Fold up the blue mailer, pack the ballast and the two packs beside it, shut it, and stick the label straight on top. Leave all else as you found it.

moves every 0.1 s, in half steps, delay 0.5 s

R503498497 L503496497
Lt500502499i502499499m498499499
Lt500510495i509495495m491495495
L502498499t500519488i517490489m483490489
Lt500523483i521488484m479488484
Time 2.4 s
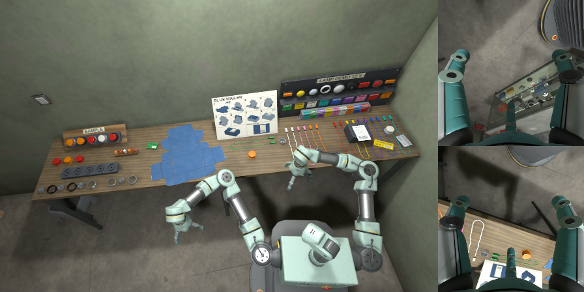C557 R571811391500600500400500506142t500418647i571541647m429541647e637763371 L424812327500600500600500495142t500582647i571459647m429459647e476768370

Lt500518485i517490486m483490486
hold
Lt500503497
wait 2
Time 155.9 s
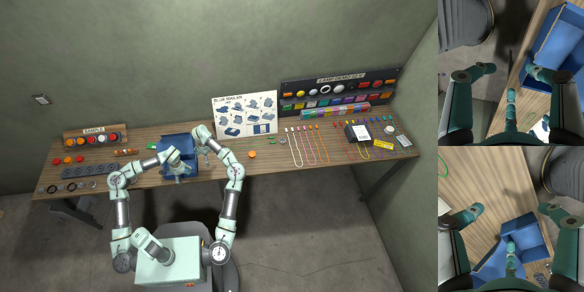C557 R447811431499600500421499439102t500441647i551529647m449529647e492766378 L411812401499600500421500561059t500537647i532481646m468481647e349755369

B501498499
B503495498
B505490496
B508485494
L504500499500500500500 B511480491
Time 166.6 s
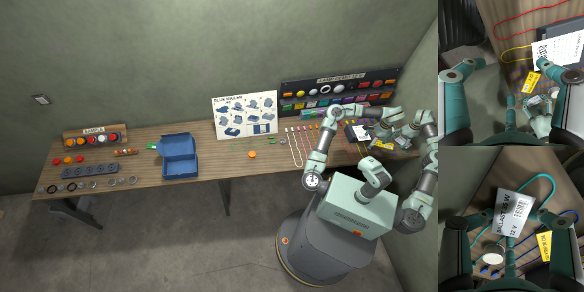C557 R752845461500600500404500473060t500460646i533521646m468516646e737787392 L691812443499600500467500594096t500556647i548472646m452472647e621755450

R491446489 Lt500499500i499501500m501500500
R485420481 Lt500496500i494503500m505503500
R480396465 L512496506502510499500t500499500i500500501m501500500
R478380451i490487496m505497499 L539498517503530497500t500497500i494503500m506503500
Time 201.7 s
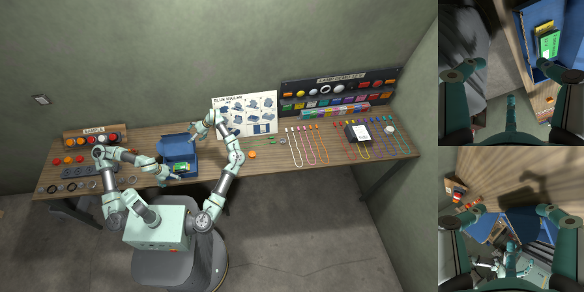C557 R423812467433574496543535417095t500445647i548528646m452528647e491787407 L394816400525596514483490598096t500556647i548472647m452472647e313761413

L503508500512550490500
L508516504511542491500
L517546505508530494500
L525580503e519558523
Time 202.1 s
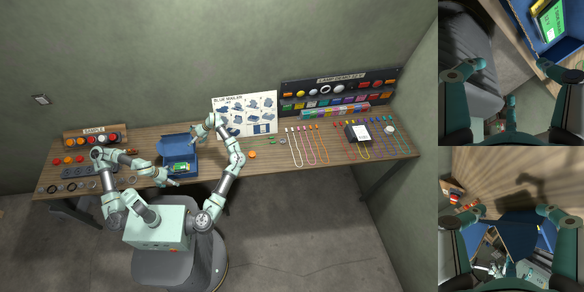C557 R423815467433574497543535417095t500445647i548528646m452528647e492788407 L395817397534593512513482597096t500556647i548472647m452472647e309764413

L525596503e530564525
L521592504e525560521
L512562511
L503534520
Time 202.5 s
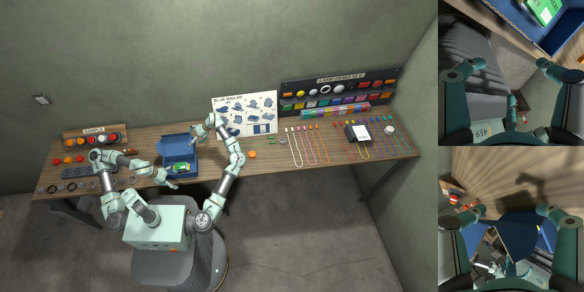C557 R423815467433574497543535417095t500445647i548528646m452528647e492789407 L396820397542591509537475590096t500556647i548472647m452472647e305770413

L499512518
hold
hold
hold
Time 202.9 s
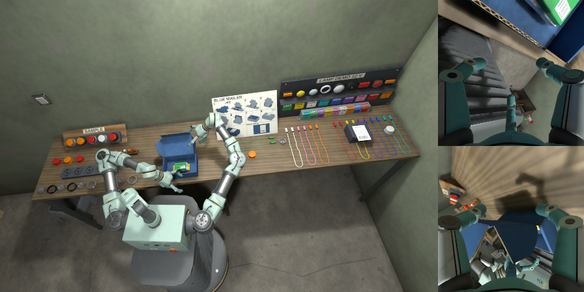C557 R423815467433574497543535417095t500445647i548528646m452528647e492789407 L400835398542590508539474588096t500556647i548472647m452472647e309779417

L500498500
Lt500501500
L500498500
L502498499t500502500
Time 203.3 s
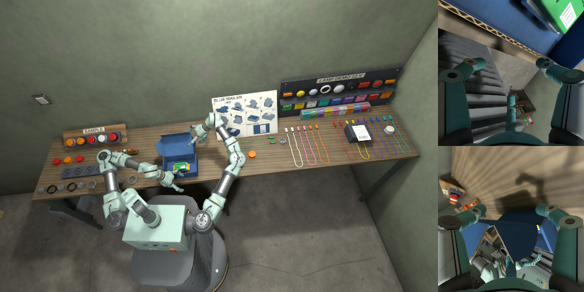C557 R423815467433574497543535417095t500445647i548528646m452528647e492788407 L400837401542590508539474588095t500555647i548472647m452472647e309781417

hold
L502498499
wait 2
R500490474504500499500t500498500i502501500m499501500
R500482452509500498500
R503470433502500493500
R505458427490500488500
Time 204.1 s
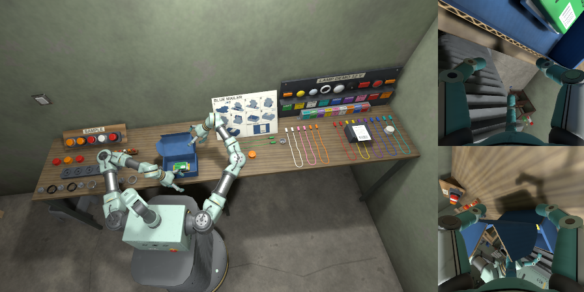C557 R423815467433574497543535417095t500445647i548528646m452528647e492789407 L400837401542590508539474588096t500556647i548472647m452472647e309781417

R504450428478500479500
R504448428473498476500
R505450429472498471500 Lt500499500
R505454429474496467500
R505460429476494463500
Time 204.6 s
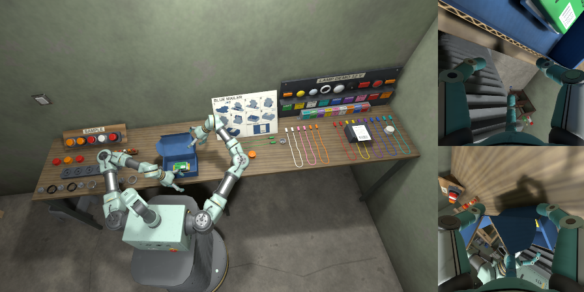C557 R424812460435576498544536418098t500443647i549529646m451528647e498787403 L400837401542590508539474588096t500556647i548472647m452472647e309781417

R504466428476492463500t500501500
R503474433474490464500
R504480441471490467500 Lt500501500
R502486455469490471500
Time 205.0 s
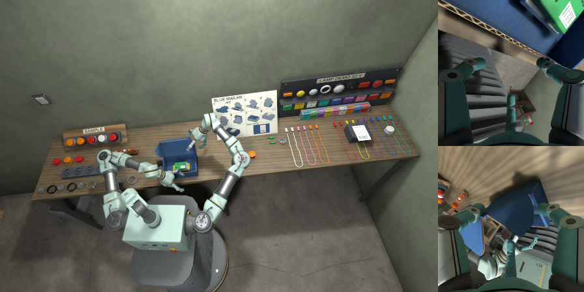C557 R425804448446583487548518414098t500442647i549529646m451528647e497777403 L400837401542590508539474588096t500556647i548472647m452472647e309781417

R502492468469492474500i497498500m503498500
R497498484478494482500t500507500i492495500m508495500
R495504497491496489500i492495500
R495510504501498494500t500509500i493496500m507496500 Lt500502500
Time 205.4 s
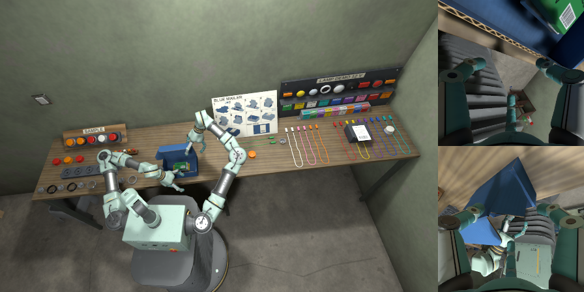C557 R426800437465589472553495415098t500442647i549529646m451528647e491766403 L400837401542590508539474588095t500555647i548472647m452472647e309781417

R495514507506498498500t500508500i494497500m505497500
R495514507506500498500t500507500i495497500m505497500
R493514508506498498500t500508499i494496499m506496499
R493512508506500498500t500508499i494496499m507496499 Lt500502500
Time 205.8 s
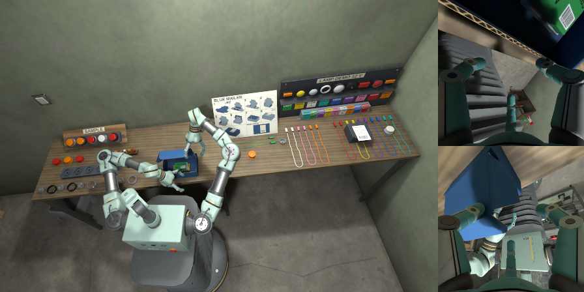C557 R427799432478588457554474420090t500444647i545526646m456526647e484761404 L400837401542590508539474588095t500555647i548472647m452472647e309781417

R493514508506500498500t500508500i494496499m506496499
R493514508506500498500t500507500i494497499m506497499
R493514508506498498500t500506500i495497499m506497499
R495512507506498498500t500506499i495497499m506497499 Lt500503500
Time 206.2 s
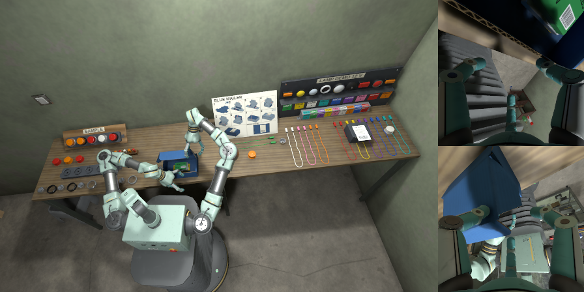C557 R426801434480589460555476420074t500452646i538522646m462522647e483762405 L400837401542590508539474588096t500556647i548472647m452472647e309781417

R497510505t500505500i496498500m505496500
R498506501504500499500t500504500i496498500m505496499
Rt500504500i497498500m505496499
R500502497t500504500i497498500m505496499
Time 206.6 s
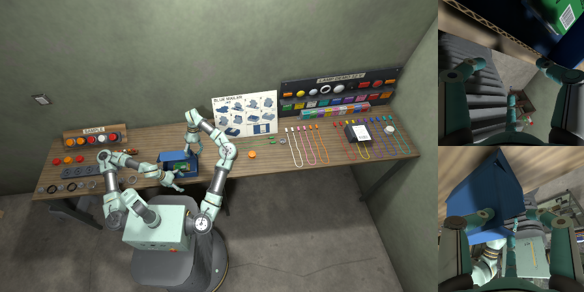C557 R425803435481591463554478419058t500461646i531518645m468519646e482763406 L400837401542590508539474588096t500556647i548472647m452472647e309781417

Rt500504500i497498500m505496499
Rt500502500i500500501m503497499
Rt500500501i502501501m501498500
Rt500499501i504502501m499499501 L496496498498500501500t500499500i498502500m503502500
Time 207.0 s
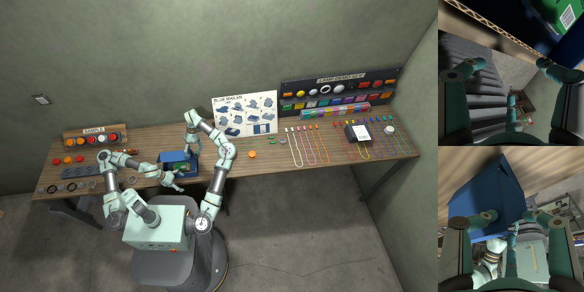C557 R424804437482592465555480419049t500466645i526515645m472517645e482763406 L400837401542590508539474588096t500556647i548472647m452472647e309781417

Rm498500501 L464482490492500499500t500498500i497502500m504502500
Rt500499500i503502501 L422464483482502497500t500493500i492505500m509505500
L390446481476502496500t500489499i487507499m513507499
Rm500501500 L378436488475502494500t500490499
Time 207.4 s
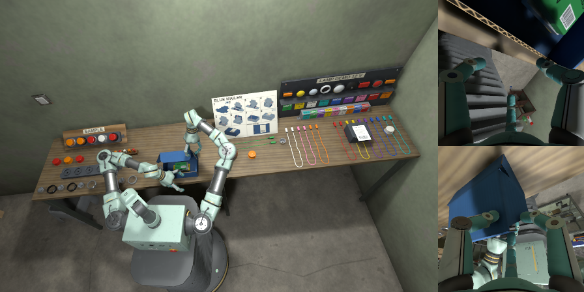C557 R424805437482592465555480419044t500468646i524514645m474516645e482763406 L400837401542590508539474588096t500556647i548472647m452472647e309781417

L374430503479502496500t500498500i498501500m501501500
Rm499500500 L371424519485502497500t500499500i498501500m502501500
Ri501501500 L375418536490500498500t500495500i494504499m506504499
Rt500499500 L384414550493500498500t500499500i499501500m501501500
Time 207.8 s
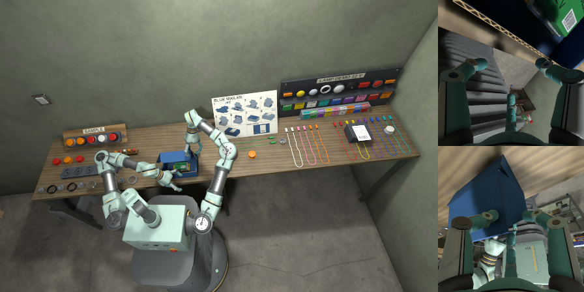C557 R425805437482592465555480419049t500466646i528516646m472516646e482763406 L393834400543590503539479590084t500552647i543475647m458475647e296781412

L411412561493500498500t500495500i495503500m505503500
L442410575492502499500t500499501i503498501m496498501
L481406597490502500500e538450528
L510404618491502502500t500501500
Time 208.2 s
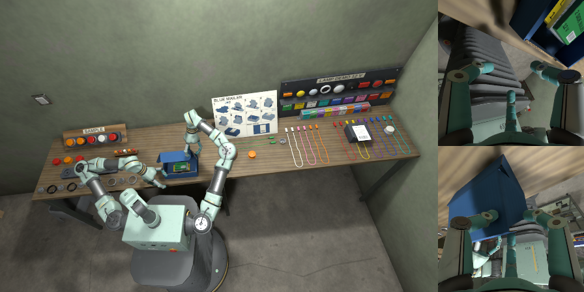C557 R424805437482592465555480419051t500466646i528516647m471517646e482763406 L372823401545589492539488591070t500546646i536479646m464479646e275780395

L531414619490500503500i502499500
L540432604490500503500
L548464572488500504500
L551496544488500504500
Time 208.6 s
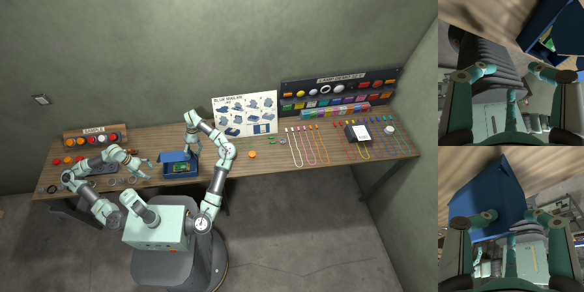C557 R424805437482592465555480419052t500465646i529517647m471517646e482763406 L357808411547588488539491592063t500541647i533481646m466481646e271775389

L557530523485500504500
L560556514485500504500t500497500i497502500m503501500
L551564506488500504500i496502499m504502499
R500500497500500503500 L539556497493500501500t500498500i498501500m502501500
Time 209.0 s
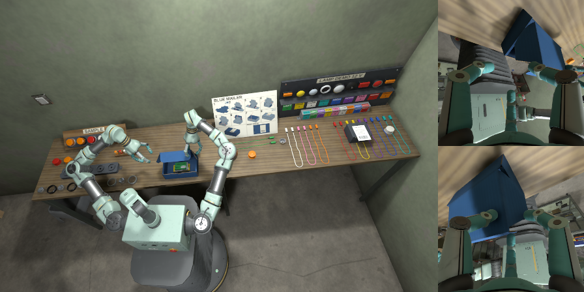C557 R424805437482592465555480419053t500465646i529517647m470517646e482763406 L361795430545587482540498592068t500542646i536479647m464479647e285766400

R499504496501506520500 L526538494498498491500t500497499i496502499m504502499
R498512494501516540500 L518522493501494482500t500493498i491505498m508505498
R498516494499522557500 L515514496502490473500t500498500i498501500m502501500
R495518494499526562500 L517510496503490469500t500501501i503498501m498499501
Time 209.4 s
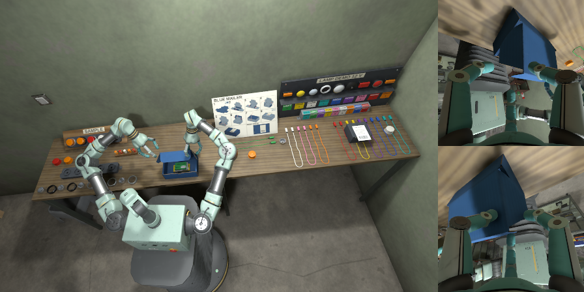C557 R424805437482592465555480419053t500465646i529517647m470517646e482763406 L370800435543587475540507591065t500541646i535480647m465480647e294769407

R489514493498522555500 L517510496503490469500
R481510492499518544500 L519508495503490469500i504498501m496499502
R473506491502512534500 L519508492505490471500
R470506491503510529500 L519506492505490471500m499500500
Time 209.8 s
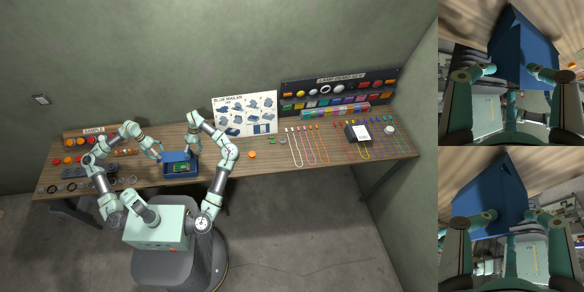C557 R424806436469589466553487416053t500465646i529517647m470517646e491772405 L375807434548584474539506592053t500535645i529483645m470482645e292775408

R477504493502506522500 L516504495504492479500m501501499
R486502496t500497500i504501500m497501500 Li499501500
Ri505502500m496502500 Li498501500
Rm495502500
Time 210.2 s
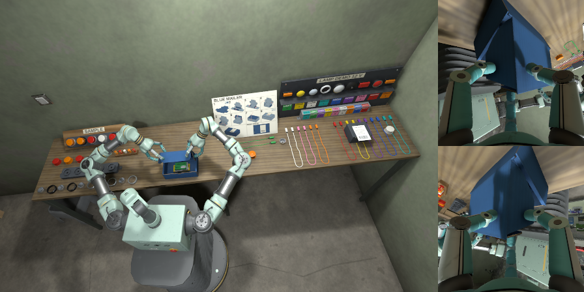C557 R421808436440575471544501410053t500465646i529517646m471518646e501787402 L378808434563574478534498594062t500538647i535480647m466480647e286784405

Ri503501500
Rm499500500 Li498502500m501500500
Rm501500500 L500498497
R502498499i500499500
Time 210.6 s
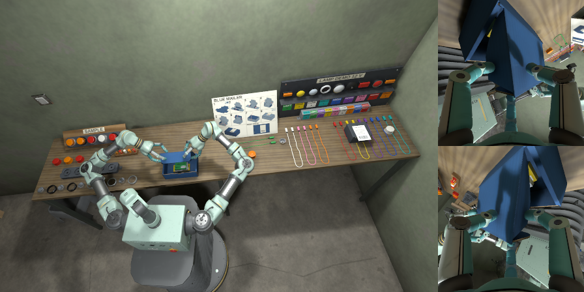C557 R418809435431568474541507409057t500464646i531519646m469518646e502792401 L381809434572567482530493595062t500538647i535480647m466481647e284788404

R502500499i499498500 L501500494m502501500
hold
R502500499i498498500 Li498502499
Ri498497500 L502498496
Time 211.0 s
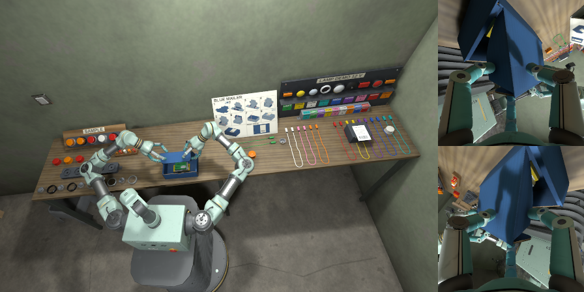C557 R417809435431568474541507409063t500462646i535521646m466520646e502792401 L381809434572567482530493595062t500538647i534480647m466480647e284788404

Lm503500500
hold
Ri498497500m501499500
R499500496503500500500 L502500496503500500500i498501500
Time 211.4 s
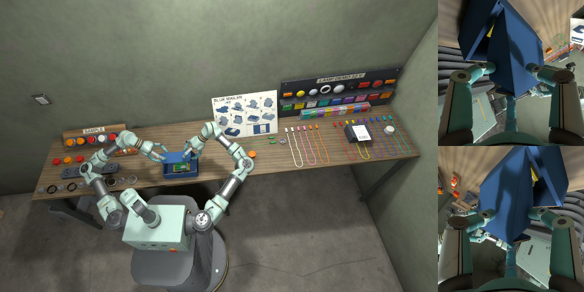C557 R417809435431568474541507409062t500462646i535520646m466520646e502792401 L381809434572567482530493595061t500538647i533481647m466481647e283788404

R500506484514502502500 L504506486513502500500
R502514473527504502500 L507514477526502500500
R501522463538502503500 L506520469537502501500
R503526462542502502500 L504524466542502502500
R510528464544500503500i499498500m501500501 L498528466544500503500
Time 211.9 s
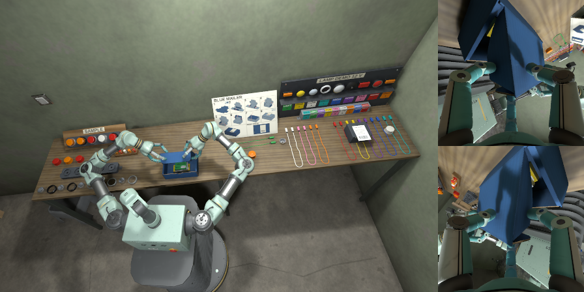C557 R418809435431568474541507409061t500462646i533520647m467519646e502792401 L381809433572567483530493595060t500538647i534481646m467481647e283788404

R515526470540500502500 L493528469541500503500
R513516482527500502500m501500500 L494520479528500500500i498500500
R507508489i499500500m500500499 L496510488
hold
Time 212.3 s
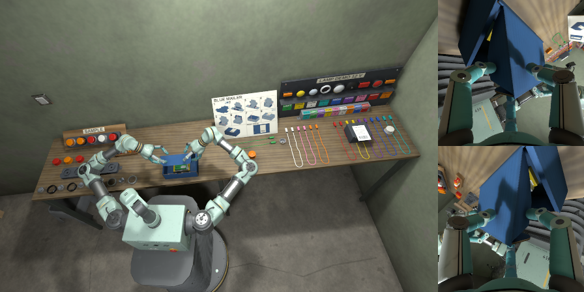C557 R418812431430570488539524411060t500462646i533518647m467519646e509795395 L381812430571570494531477592060t500538647i533481647m468481647e280789401

hold
Ri500501500
Li500499500
R509500498503500497500 L495500497504500505500
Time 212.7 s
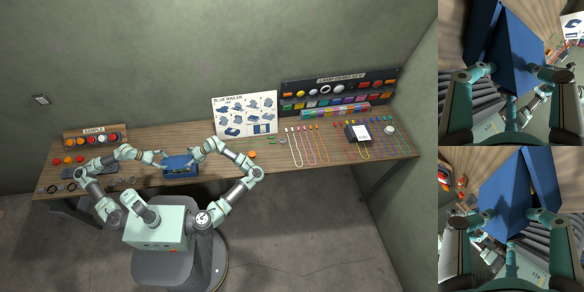C557 R420816428429571501539540417059t500462646i533518647m467519647e515798389 L381816426571570507531460586059t500538647i532482646m467481647e275790397

R520506499507500492500 L482506494506498511500i501499500m503500499
R528514500510500490500 L473514496510498512500
R527520502512500493500 L472520500512498508500
R521524504515500496500m501500501 L478526502514500504500i501500500
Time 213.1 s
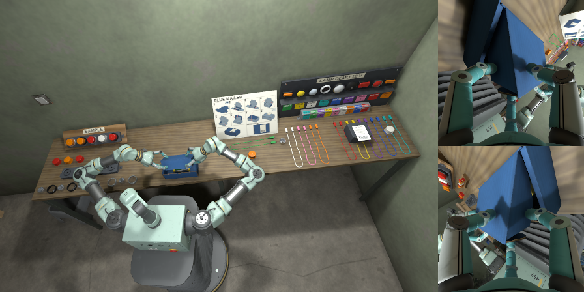C557 R420816428429571501539540417060t500462646i533518647m467519646e515798389 L380816426571570507531460586060t500538647i532481646m466481647e275790397

R511528504520500499500 L488528504518500501500
R504528502524500501500 L496530501524500501500
R502528496530500502500m502499500 L499528496530500502500
R501526492531500501500 L499526493532500502500
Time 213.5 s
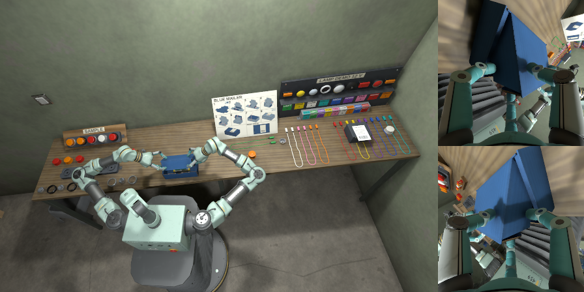C557 R424818428432574504541542419061t500461646i532519647m466519646e517798387 L377818426567574510533458585061t500539647i532481646m467480647e274789395

R500524490528500500500t500501501i501500500m503499500 L500524490530500502500m504501500
R500520490521500501500m503499499 L500520490521500501500
R500516490510500500500 L500516490508500501500t500499500
R500512490497500500500t500501500 L500512490497500500500m504502499
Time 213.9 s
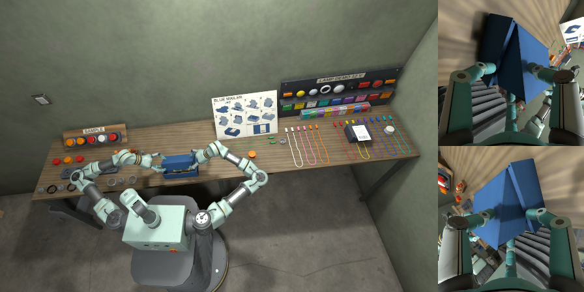C557 R425823429432572513541552425061t500461646i532519647m466520647e520801383 L376823427566572520533448579062t500539647i533481646m466480646e271792392

R500506490486500498500 L501506489486500498500
R498504491483500498500t500502499 L501502492484500500500
L501500494t500497499m502502499
R499500496 Lm501503500
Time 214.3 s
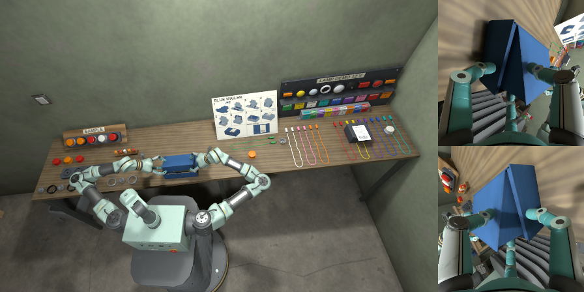C557 R425827428432569523540562432061t500461647i533519647m467519647e523804379 L375827426566570529534438571061t500539647i533481646m467480647e270794391

Lt500496499
Rt500503500 Lm500503500
Rm500498500
R499498496497500500500t500501500i502502500m498499500 L502498496497500500500t500499500i503499500m497502500
